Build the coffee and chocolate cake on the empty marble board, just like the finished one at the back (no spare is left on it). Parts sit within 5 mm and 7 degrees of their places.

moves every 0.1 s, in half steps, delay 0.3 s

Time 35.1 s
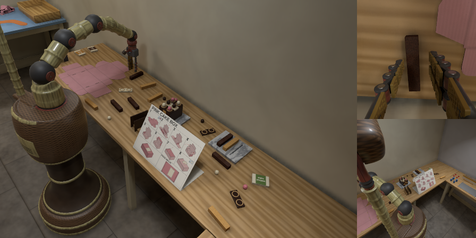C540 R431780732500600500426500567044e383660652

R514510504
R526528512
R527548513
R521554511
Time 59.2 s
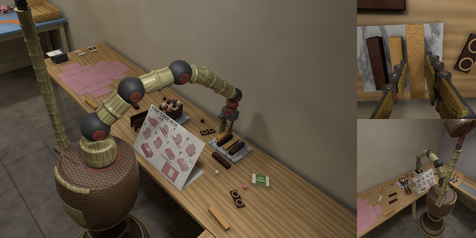C540 R592773545500600500432500574028e510650505

hold
R508506510
R520518520
R523532524
R517538518
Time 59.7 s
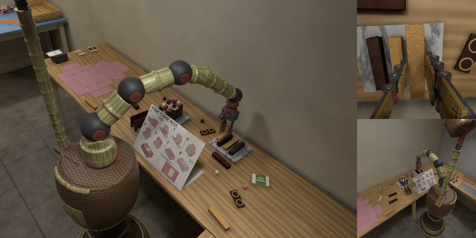C540 R592773545500600500432500574028e510650505

R506530509
R499520502501500498504
R494508498
hold
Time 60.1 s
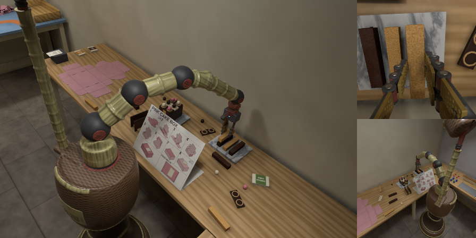C540 R597779549499600500432500574028e514659508

hold
hold
R498496499
hold
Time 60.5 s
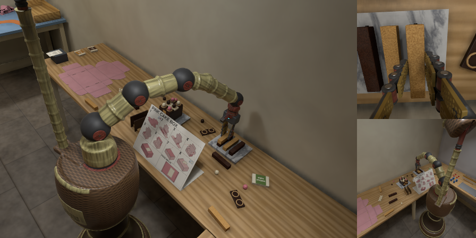C540 R597783549500600500432500574031e514661508

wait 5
R494494501
hold
hold
R496496500
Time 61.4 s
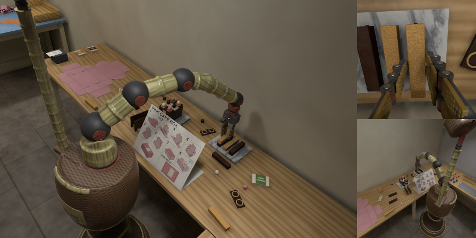C540 R597783549500600500432500574032e515661508

hold
hold
R496470500
R488444504500498500500
R461430520500490500500
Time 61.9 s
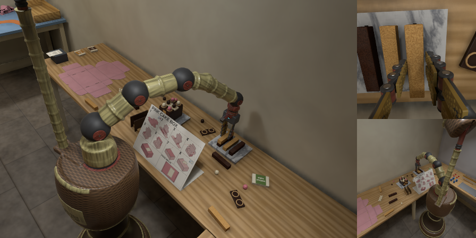C540 R597783549500600500432500574032e514661508

R428440535500482500503
R405454549500476500503
R400462553500474500500
R397470553499474502500
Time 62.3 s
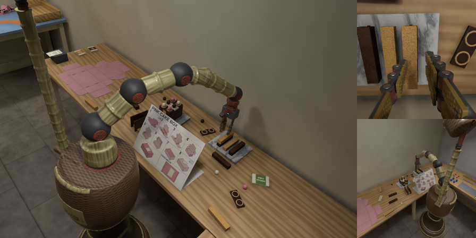C540 R592773552500600501429500571032e511654508

R399470554499474502504
R397468553499472502500
R395468554499472502500
R395468554500472500500
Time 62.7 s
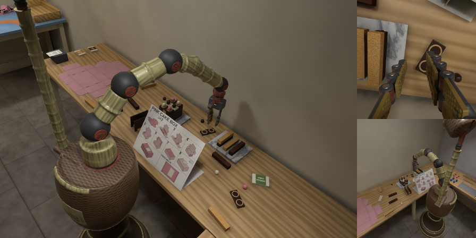C540 R572766563501600500418500557035e500641512

R397468553502474501503
R397470553501474503500
R399470554501474503500
R399472554499472502500
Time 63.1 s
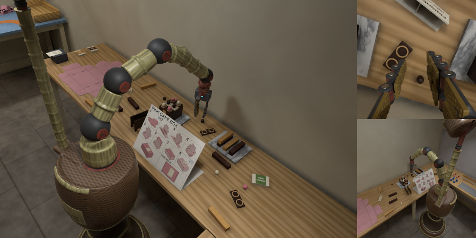C540 R552761574501600500408501540037e487632517

R397476553500472500500
R395484554501472503500
R395492554501472503503
R397496553501472503500
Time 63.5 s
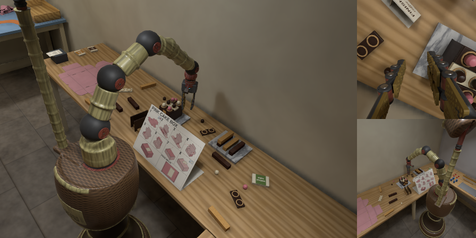C540 R532756585501600500402501522038e476625521

R397498553500472500504
R399496554502472501500
R396496555502472501505
R399496554502472501500
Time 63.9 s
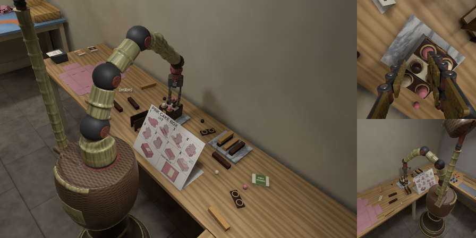C540 R510755597500600500400500503038e465623525

R397500553501472503500
R401512551501474503500
R405528549502474501500
R409546546502476501500
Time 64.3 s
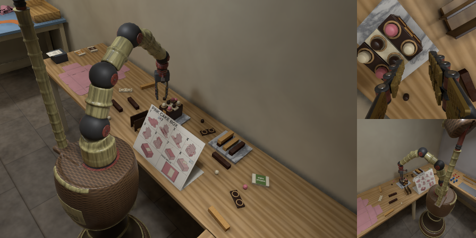C540 R490755609501600500401501483043e455622531

R412554546502476501500
R414558545501476503500
R414558545502476501500
R416558544502478501500
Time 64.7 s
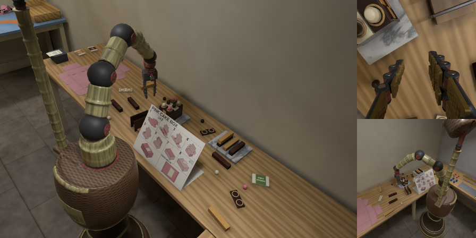C540 R470762619501600500406500466043e446627538

R420554540502478501500
R437542531502482501500
R456528522502488501500
R477512509502494501500
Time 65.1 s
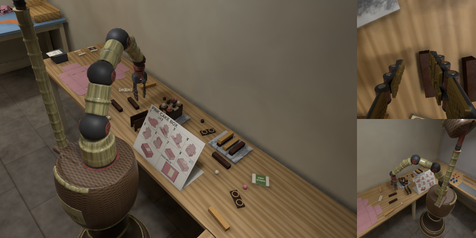C540 R455773628500600499412500452043e439636548

R493502500
hold
hold
hold
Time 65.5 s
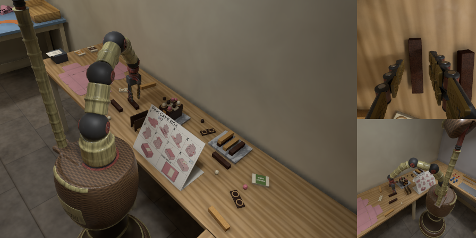C540 R444780633500600499417500444043e434643553

hold
hold
R505496496
hold
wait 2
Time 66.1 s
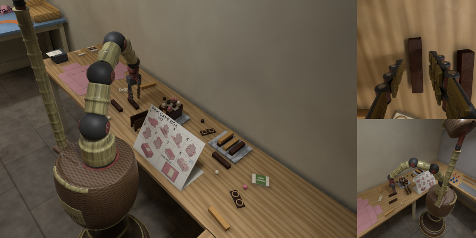C540 R444780633500600500417500444043e434643553

R490510512
R481528526
R476548530500498500500
R481554526
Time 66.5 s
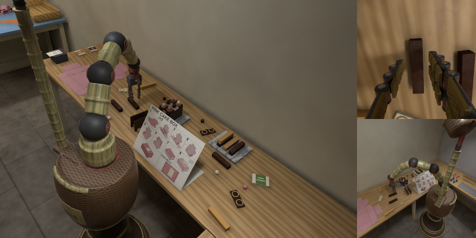C540 R445780633500600500417500444043e434643553

R490548512
R498534503
R500514496
hold
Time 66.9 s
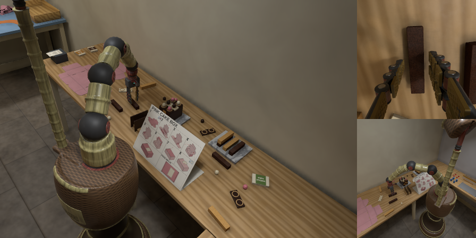C540 R441790640500600499418500443043e432652558

hold
R501496498500500500485
R501498498
hold
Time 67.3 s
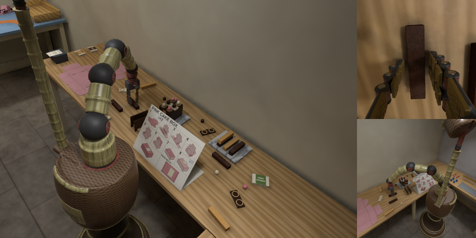C540 R441794640500600500418500443043e432655560

hold
hold
hold
hold
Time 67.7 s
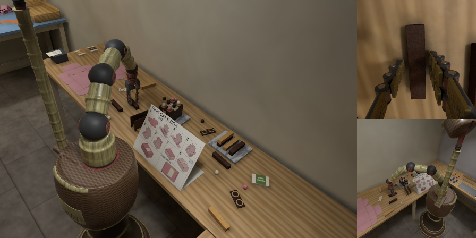C540 R441794640500600499418500443042e432656560

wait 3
R502470497
R507442493502502501500
R526418481503506499500
R549414464500512500500
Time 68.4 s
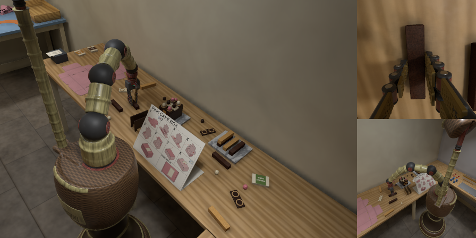C540 R441794640500600500418500443028e432656560

R567416455500518500500
R576420451499520502500
R578424448497520501500
R577424449498520499500
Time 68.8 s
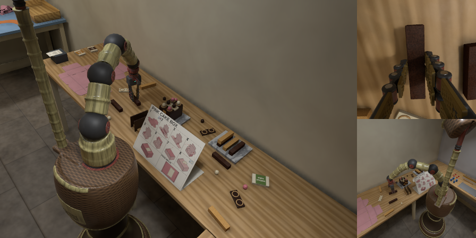C540 R445781636500600501415501447028e434645554

R575424448498520499500
R576426447498520499500
R583434444498520499500
R590450441498522499500
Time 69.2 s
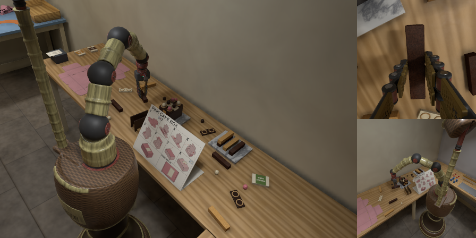C540 R459767628499600501409500457028e442632544

R595472437498524499500
R597488436500526500500
R598496434500526500500
R598496434498526499500
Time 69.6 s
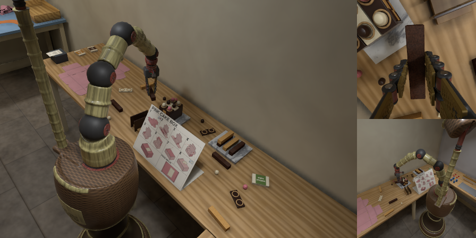C540 R477753616500600501404500473028e448623534

R598494435498524499500
R597496433498524499500
R598496435500526500500
R598498435498526499500
